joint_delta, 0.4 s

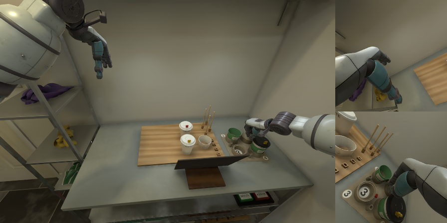R joints 81 80 -93 97 52 -33 29, 656 -590 143, 8 -19 -98, 99 12 6, 0, tips 21 49 152, 26 66 155, 9 54 86. L joints 90 39 -47 100 56 -103 43, 742 196 562, 0 0 -100, -100 0 0, 119, tips 22 14 152, 30 -130 154, 6 -130 154. Torso joints 552. Base. Camera 137 -10 748, 81 -10 -58, -12 -99 0

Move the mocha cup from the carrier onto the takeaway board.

R528492529477598418511500t500502499i500498499m500500500 L500500500501500500500500 B500500500
